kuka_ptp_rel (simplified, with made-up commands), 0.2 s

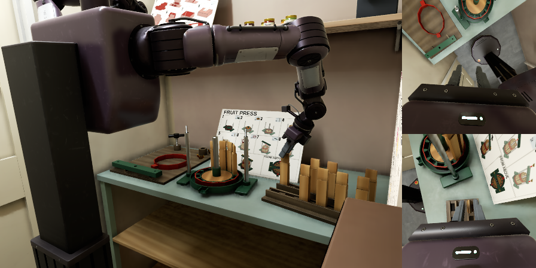R joints 94 54 -123 70 -44 37 38, 567 -325 160, 10 49 -86, 98 -20 0, 20. L joints 158 39 -115 127 -76 53 135, 332 136 480, 0 0 -100, -63 -78 0, 34. Torso joints 853. Base. Camera -444 -628 495, 81 54 -23, 54 -84 -5

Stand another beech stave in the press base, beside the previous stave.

R: PTP_REL {A1 -2.12, A2 -1.07, A3 0.16, A4 -1.47, A5 1.42, A6 -0.10, A7 -0.25}
L: PTP_REL {A1 0.07, A2 0.09, A3 0.08, A4 0.13, A5 -0.01, A6 0.04, A7 0.09}
